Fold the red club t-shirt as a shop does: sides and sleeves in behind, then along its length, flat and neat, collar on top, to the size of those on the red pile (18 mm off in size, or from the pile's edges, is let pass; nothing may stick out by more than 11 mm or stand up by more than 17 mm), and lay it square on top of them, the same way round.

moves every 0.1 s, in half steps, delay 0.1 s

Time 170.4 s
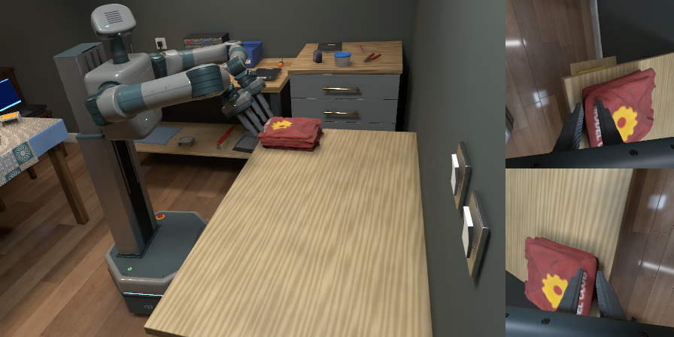C531 R489677621550587495417549527025e452591544 L499677655544586475583451474026e462622755

R481478504504500515500 L481478504506500516500
R481476504504500515500 L481476504506500516500
R481474504504500515500 L481474504506500516500e508472491
R482474502506500516500e496494492 L481474504506500516500e506472492
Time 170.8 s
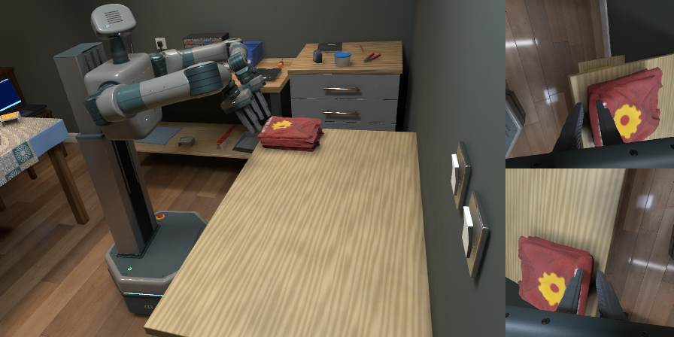C531 R486674622542591497413541528025e451589542 L497674655536590478587459473026e462619754

R486474500504500515500e493492486 L488472504504500515500
R491470499506500513500 L493472503504500512500
R496466495504500512500 L499466502504500512500
R501460496504500512500 L502460501504500512500
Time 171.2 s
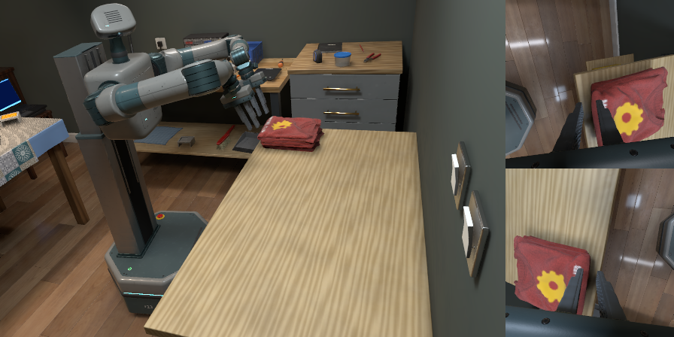C531 R484670622535594500410534529025e450587540 L495671656529594480590467472026e463615753

R502458494504500515500 L503456499504500515500
R500458493504500515500 L503456502504500515500
R500460493504500512500 L502458501503500514500
R500464493502500511500 L502464501502500511500
